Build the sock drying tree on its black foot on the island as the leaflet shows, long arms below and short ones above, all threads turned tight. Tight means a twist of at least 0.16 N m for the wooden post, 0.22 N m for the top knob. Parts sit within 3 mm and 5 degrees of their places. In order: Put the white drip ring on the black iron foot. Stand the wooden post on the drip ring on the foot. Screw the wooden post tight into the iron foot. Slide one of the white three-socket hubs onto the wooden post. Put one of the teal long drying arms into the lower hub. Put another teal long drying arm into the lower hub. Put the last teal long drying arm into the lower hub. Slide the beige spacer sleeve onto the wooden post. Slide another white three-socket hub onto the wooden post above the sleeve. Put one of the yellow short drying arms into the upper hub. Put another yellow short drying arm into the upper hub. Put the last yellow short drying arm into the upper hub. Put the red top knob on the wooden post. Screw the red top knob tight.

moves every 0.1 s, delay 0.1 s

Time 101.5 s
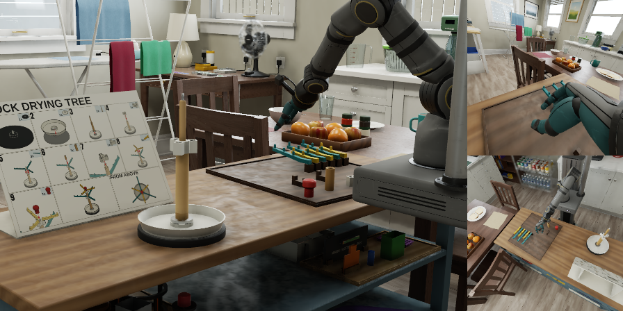C513 R536585736447583517531501595014t513520604i513558605m505536562e580498643

R531524562498521496500
R530526561498521496500
R529527559498521496500e495530551
R528528557498521495500
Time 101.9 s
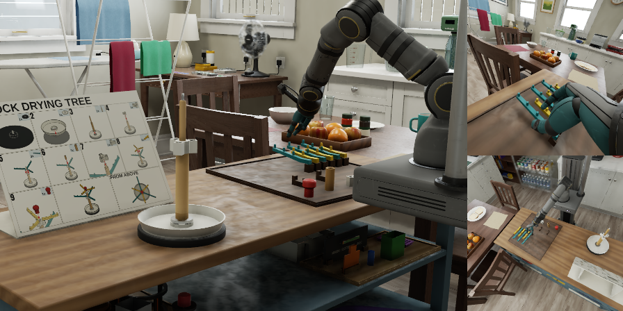C513 R548594760457586528556501583014t513520604i513558605m505537562e574507661

R526525551497519496500
R521522541497516497500
R514514527499510498500
R506507513500505499500
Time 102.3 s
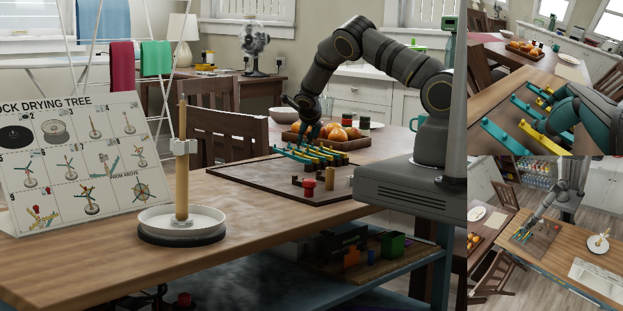C513 R557603778469589533574500568014t513520604i513558605m505537562e575520679

hold
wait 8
R500500500
hold
hold
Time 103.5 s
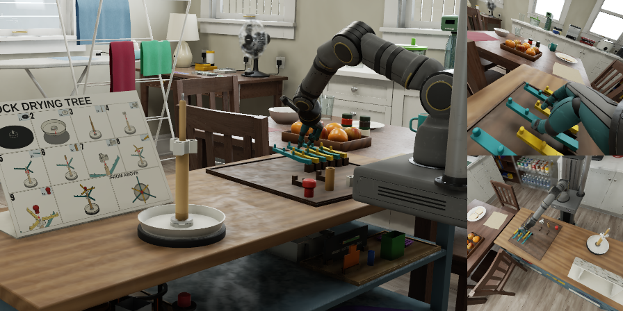C513 R558605780470589534575500566014t513520604i513558605m505537562e575523682

R500503500t500504500i500496500
R500507500t500505499i500497499
R500511500500501500500t500502500i500499500
R500512500t500502500i500499500
R500512500t501507498i501493498m500500498
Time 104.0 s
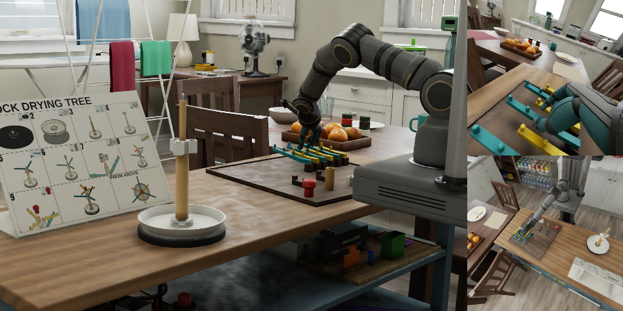C513 R558607780471589534576500565009t513524604i513555605m505536562e575525682

R500510500t500499500i499500500m501500500
R500506501t500504499i500497499m500500499
Rt499497501i499503501m500500501
Rt500502500i500499500
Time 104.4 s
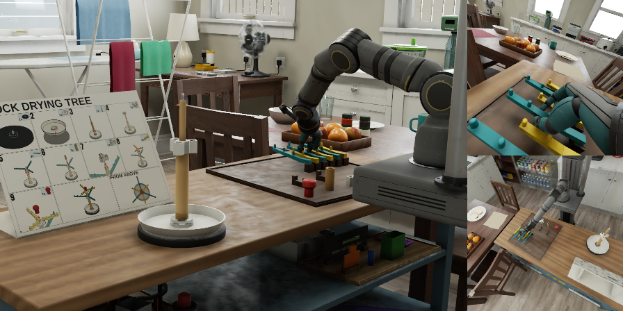C513 R558611780471589534576500565006t513526604i513553604m506536561e574528683

Rt500507498i501493498m500500498
Rt500501500i500501500m500500501
Rt499497501i499504501
Rt500502500i500499500m500500501
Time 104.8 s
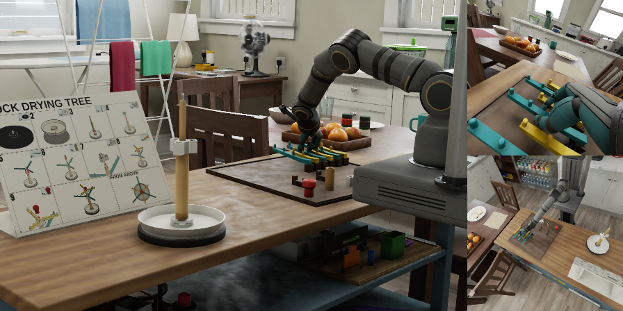C513 R558611780471589534576500565003t513528603i513552604m505536561e574528683

Rt501509498i501491498m500500498
Rt501515495i502486495m500500497
Rt500499501i500502501m500500501
Rt500503499i500498499m500500501
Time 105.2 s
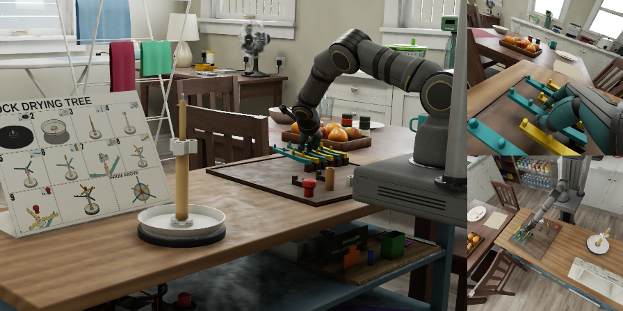C513 R558611780471589534576500565000t513530603i513550604m505536560e574528683

Rt501509497i501492498m500500498
Rt501512495i502489496
R501499500t501512496i502488496
R501496500t501512496m500500497
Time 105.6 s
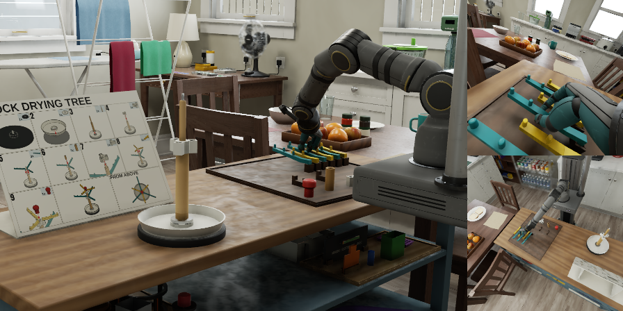C513 R558611780471589534576500565000t513531603i513550604m506536559e574528683

R500492500i502488496
R500486500t501513496m500500497
R500481500t501513495i502487495m500500497
R500475500
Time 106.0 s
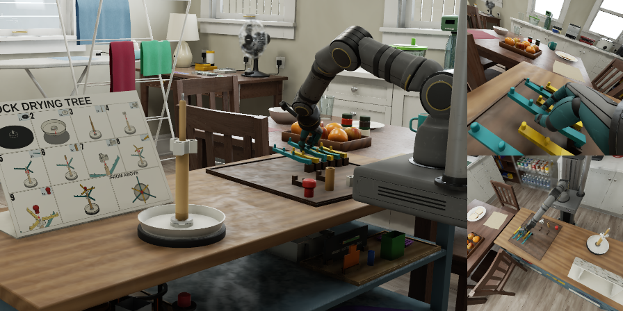C513 R558607780471589534576500565000t513531604i513550604m506536556e574526682

R500472500m500501498
R500472500
R501475500
R501484501
